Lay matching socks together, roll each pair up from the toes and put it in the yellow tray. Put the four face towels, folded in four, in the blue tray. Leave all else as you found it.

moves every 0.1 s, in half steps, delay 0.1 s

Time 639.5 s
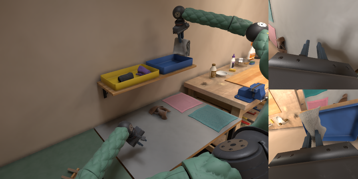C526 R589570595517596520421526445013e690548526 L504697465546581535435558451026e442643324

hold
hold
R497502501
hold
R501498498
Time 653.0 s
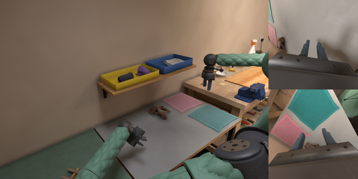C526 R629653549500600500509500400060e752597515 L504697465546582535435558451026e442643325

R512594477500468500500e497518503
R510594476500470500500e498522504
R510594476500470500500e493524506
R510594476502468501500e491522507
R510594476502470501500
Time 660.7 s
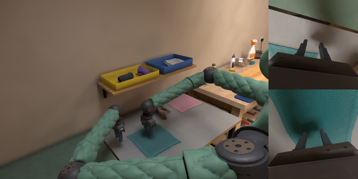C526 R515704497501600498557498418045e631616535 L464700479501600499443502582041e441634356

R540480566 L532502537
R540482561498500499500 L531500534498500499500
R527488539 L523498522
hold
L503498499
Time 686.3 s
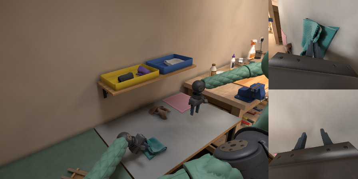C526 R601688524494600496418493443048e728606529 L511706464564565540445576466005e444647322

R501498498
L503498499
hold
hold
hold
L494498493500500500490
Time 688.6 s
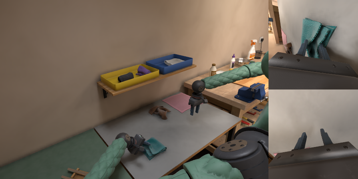C526 R601688524494600496418493443048e728606529 L509705463564566540444575465042e444647320

L486500488495500507500
L480500485495500507500
L476500484494500509500
L476498484495500511500
L482488486493500512500
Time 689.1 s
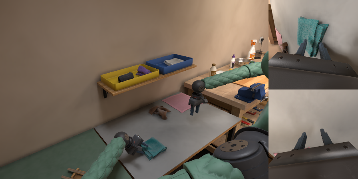C526 R601688524494600496418493443048e728606529 L505706459559572537439569462042e443644318

L486474488490500515500
L487466490488500519500
L489466491488500519500e491474522
L489466491488500519500
L489466491488500519500
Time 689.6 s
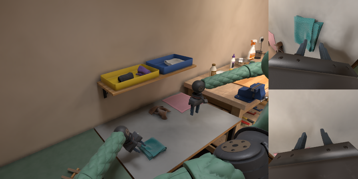C526 R601688524494600496418493443048e728606529 L500700457548583530430556456042e442638319

L494478493493500512500
hold
hold
hold
R469502476499500502500
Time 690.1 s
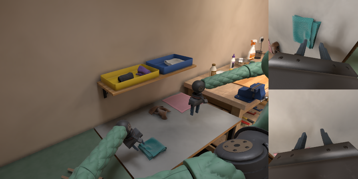C526 R601688524494600496418493443048e728605530 L498696456540588525425547454042e441635321

R436506457497500503503
R417510445
R420510448498502504500e405510531
R419508445e404506530
R422506447498500504500e404510524
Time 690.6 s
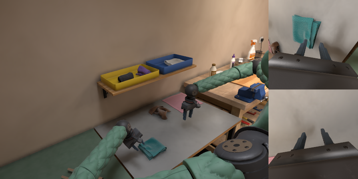C526 R584691513492600495418490444051e712607536 L498696456540588525425547454042e441635321

R420508446496500505500e401516520
R422510447
R424508448498502504500
R422508447498502506500
R422510449e405516507
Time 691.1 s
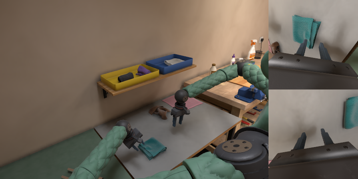C526 R562694499489599493418487445051e688610541 L498696455540588525425547454042e441635321

R422510447498500506500e402518501
R424512448e405520500
R430518450498500504500e409526495
R432522451498500504500e414528493
R430516454498500504500e416526490
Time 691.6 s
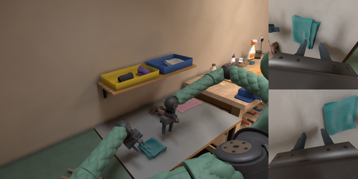C526 R542699486486599491418484445051e664615541 L498696455540588525425548454042e441635321

R433522451498500504500e417534486
R437522453498500504500e420528485
R462522472498500504500
R489522491498500504500
R503520499498500506500
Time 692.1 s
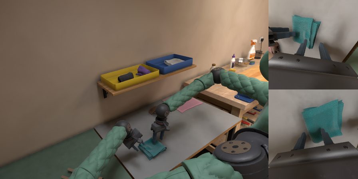C526 R527705476484598489418481446051e645620538 L498696455540588525425548454042e441635321

R504522500
R503524499497500503500
R500522500497500503496
R500512500498500504500
R499502497498500506500
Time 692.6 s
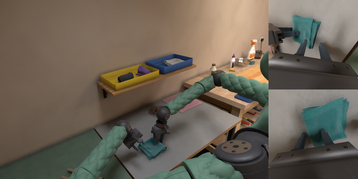C526 R527711476481597487419477446051e646625538 L498696455540588525425547454042e441635321

R498498495495500507496
R500498496495500507500
R499498497498500506496
R497498497497500507500
R497498497495500507496
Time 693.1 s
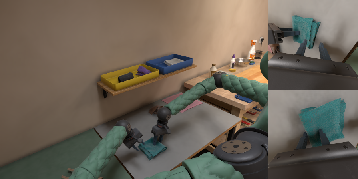C526 R526711475476596484421471447039e649628538 L498696455540588525425547454042e441635321

R499498497496500505500
R498498495498500504496
R498496495
R497496497499500502496
R499496497
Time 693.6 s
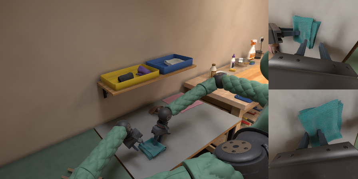C526 R525711474473594482422467447028e650630538 L498696455540588525425547454042e441635321

R499498497499500502496
R499496497
R499496497499500502496
R498496495
R494496493500500500496e484502496
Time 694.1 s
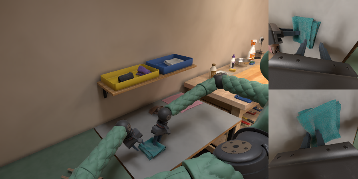C526 R524711474471594481422466448020e650630538 L498696455540588525425547454042e441635321

R492494493e480498496
R496494494500500500496e486502497
R501498498e493508497
R502496501499500502496e494504498
hold
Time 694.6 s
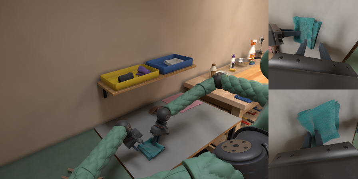C526 R522710473472594481422466448012e648630537 L498696455540588525425547454042e441635321

R503498499500500500497
hold
R503498499500500500497
R503496499
R501482498503500497500
R499468497505500493500
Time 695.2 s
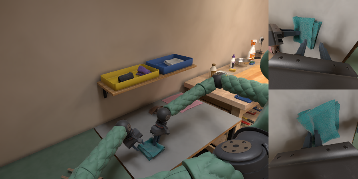C526 R522710473472594481422466448011e648629538 L498696455540588525425547454042e441635321

R499460497505500493500
R501460498505500493500
R501460498506500491500
R501460498506500491500
R503454499506500491500e475462498
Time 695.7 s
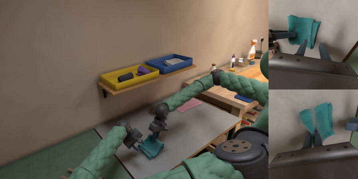C526 R522701472478596485420473446011e644622538 L498696455540588525425547454042e441635321

R506448500506500490500
R506446502506500490500
R506446502506500490500
R507446503508500490500
R511442505508500490500
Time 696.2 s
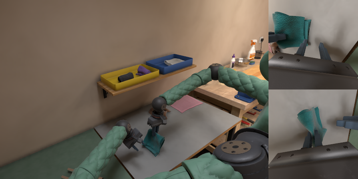C526 R522689473486599491418483445011e639611537 L498696455540588525425548454042e441635321

R519434516506498490500e496454498
R530426532506498491500e516448502
R535422540505498493500
R536426538502498494500
R523450524502498496500
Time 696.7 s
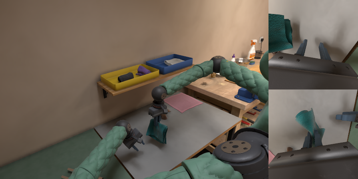C526 R527672479494600496418493444011e642598538 L498696455540588525425548454042e441635321

hold
hold
hold
hold
R504496500
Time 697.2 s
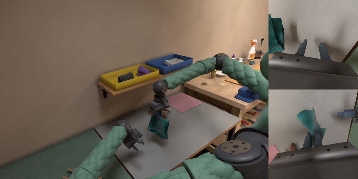C526 R530666482495600497418494443011e645595538 L498696455540588525425548454042e441635321

R506494500
R506496500
hold
hold
R502496501
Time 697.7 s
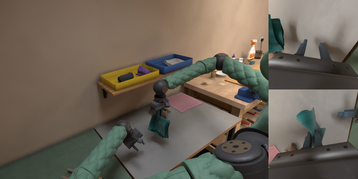C526 R530666482495600497418494443011e646595538 L498696455540588525425547454042e441635321

hold
hold
hold
hold
hold
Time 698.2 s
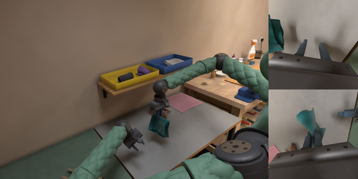C526 R530666482495600497418494443011e646595538 L498696455540588525425547454042e441635321

hold
hold
hold
hold
hold
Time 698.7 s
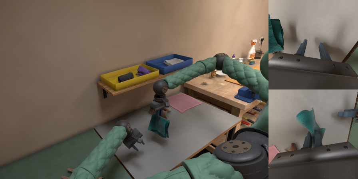C526 R530666482495600497418494443011e646595538 L498696455540588525425547454042e441635321

hold
hold
hold
R519468516
R534440533501500503500
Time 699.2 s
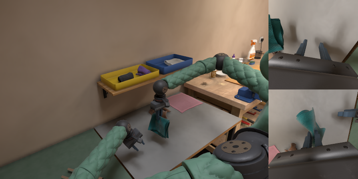C526 R530666482495600497418494443011e646595538 L498696455540588525425547454042e441635321

R542422545e558466506
R541426543
R539426542
R539430542501500503500
R537426541
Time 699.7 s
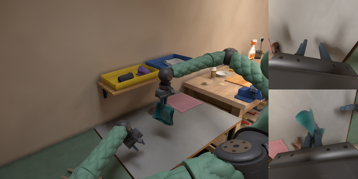C526 R540648492494600497418493443011e661587539 L499696455540588525425547454042e441635321

R539426542e546478499
R541426543e546472497
R541426543501500503500
R539426542
R539428542
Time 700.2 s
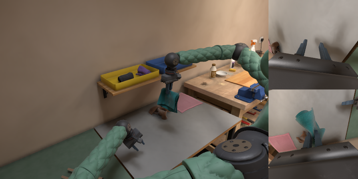C526 R549629504491600498418492443011e676580539 L498696455540588525425547454042e441635321

R536426545501502503500
R533426546e537482494
R534424544500500504500e533480492
R535424542500500504500
R534426544501500503500
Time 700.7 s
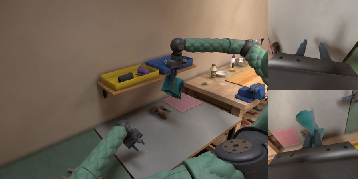C526 R558611515489599498418489443011e688574536 L498696455540588525425547454042e441635321

R533426546501500503500
R533424546501500503500
R534424544502502505500e521484491
R534424544e521482491
R531426545500500504500e511486494
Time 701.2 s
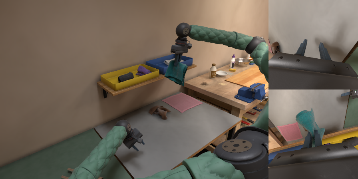C526 R566591528485599499418487444011e697570534 L498696456540588525425547454042e441635321

R522438557e499490497
R509458568499500502500
R500466574499500502500
R500464575498500504500
R502462574
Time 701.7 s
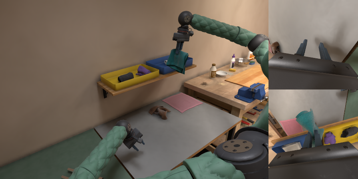C526 R570577544483598498419485444011e698567533 L498696455540588525425547454042e441635321

R501464572498500504500e468494504
R488476571498500504500e459496505
R476492570496500505500e447502509
R468502569494500504500
R467504571493500506500
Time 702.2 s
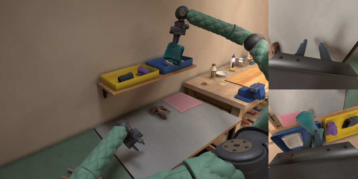C526 R568571563480598495420480444011e691566533 L499696455540588525425547454042e441635321

R470502570493500506500
R470502568493500506500
R474512554493500508500e441512506
R476522544492498510500
R478526539492498510500 L503496499
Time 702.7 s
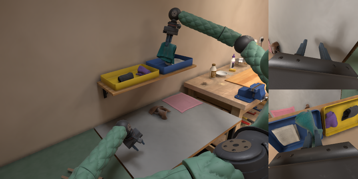C526 R559573582475596487421472445011e678568535 L498696456540588525425547454042e441635321

R478530539490498509500
R477530540487500510500
R479532537487500512500
R487538521487500516500
R496546505487500521500e502552512
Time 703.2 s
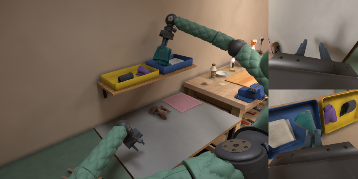C526 R552581592467592477425460448010e669575537 L498696456540588525425547454042e441635321

R503548497484500524500e515558510
R505548498484500524500e513560512
R503544499488500519500
R502534501493500512500
R503530499494500510500
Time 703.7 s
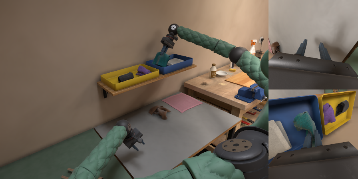C526 R551594593451581467434441454010e676588540 L498696455540588525425547454042e441634321

R503526497494500509500
R505516498496500505500
hold
hold
hold
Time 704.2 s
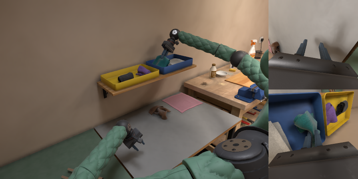C526 R551600593447577463437436456010e679594541 L498696456540588525425547454042e441634321

R501496498
hold
R501488498503500497500
R500474496508500490500
R497462492511500483500
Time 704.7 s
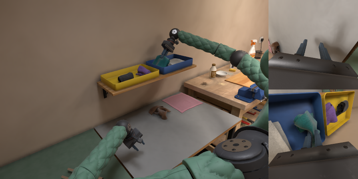C526 R551599593449578465436438455010e678593541 L498696456540588525425547454042e441634321

R497458492512500481500
R494458493515500480500e448450490
R496460494515500480500
R491462490515500480500
R482464482516500476500
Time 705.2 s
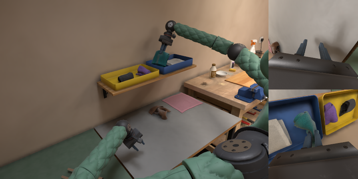C526 R549589592463589474427455449010e671581539 L498696455540588525425547454042e441635321

R475464477519500475500
R471466475519500473500
R478474480515500480500
R491484490
hold
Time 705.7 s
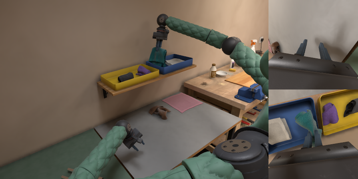C526 R542581587482598488420478444010e659569535 L498696455540588525425548454042e441635321

hold
R504498500501500498500
hold
hold
hold
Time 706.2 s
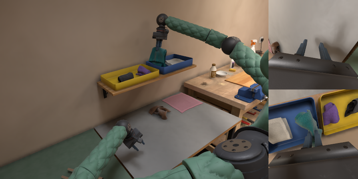C526 R543581587483598488420479444010e657568535 L498696456540588525425547454042e441635321

hold
hold
hold
hold
hold
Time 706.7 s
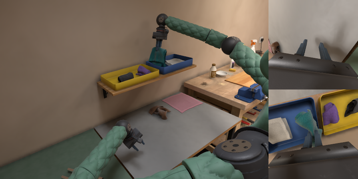C526 R542581587483598488420479444010e657568535 L498696456540588525425547454042e441635321

hold
hold
hold
hold
hold
